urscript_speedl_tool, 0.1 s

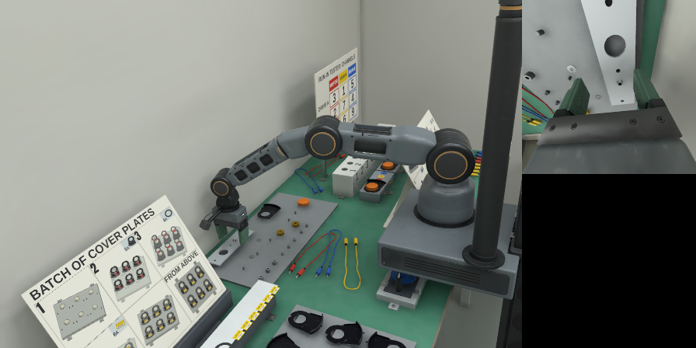R -175 815 1249, 0 100 -1, -86 1 51, 71. Base. Camera 878, -5 44 90, 99 11 0

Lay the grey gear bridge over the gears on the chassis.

speedl(in_tool([0.001, 0.004, 0.002, 0.00, 0.00, 0.00]), a=5)
rq_move(63)
set_base([0.042, 0.000, 0.00])
